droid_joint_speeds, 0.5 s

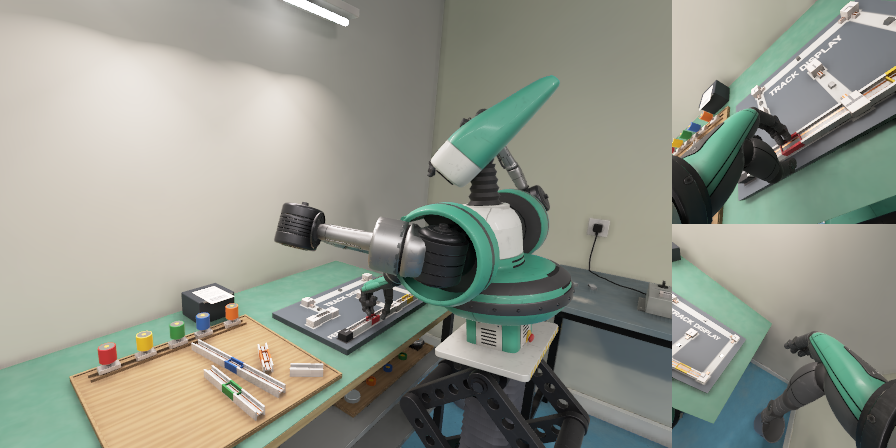R joints 131 89 -64 111 -81 111 -156, 329 -400 1266, 0 0 -100, 100 0 0, 96, tips 15 -12 123, 21 106 124, 4 106 125, -13 107 122, -28 104 102. L joints 104 23 -113 139 46 -91 122, 316 7 876, -1 0 -100, -100 -1 1, 28, tips 15 -25 124, 23 -69 126, 6 -68 125, -10 -40 63, -21 -39 57. Torso joints 240. Base. Camera -231 833 1351, 64 -74 -21, -75 -66 3

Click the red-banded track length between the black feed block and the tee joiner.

[0.00, 0.00, 0.00, 0.00, 0.00, 0.00, 0.00, 0.00, 0.000, 0.000, 0.000, 0.000, 0.000, 0.000, 0.000, 0.000, 0.000, 0.000, 0.000, 0.000, 0.000, 0.000, 0.000, -0.07, -0.06, -0.09, -0.01, -0.13, -0.03, 0.07, 0.70, 0.000, 0.002, 0.002, 0.000, 0.000, 0.000, 0.000, 0.000, 0.000, 0.000, 0.000, 0.002, 0.000, 0.000, 0.000, 0.000, 0.000, 0.000, 0.000]
